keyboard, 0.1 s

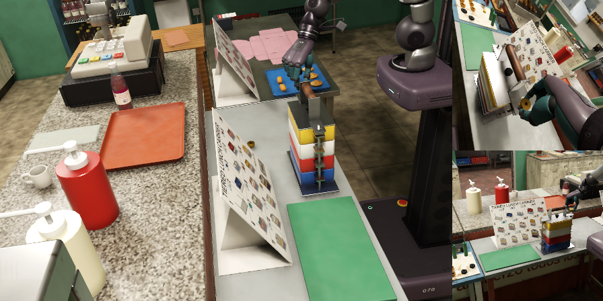R 159 602 1195, 0 100 0, -69 0 -72, 12, tips 15 26 124, 15 63 125, 6 45 63, -10 43 56, -22 42 51. Base. Camera 872, -7 56 82, 99 13 0

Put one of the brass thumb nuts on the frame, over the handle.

> f2 x12
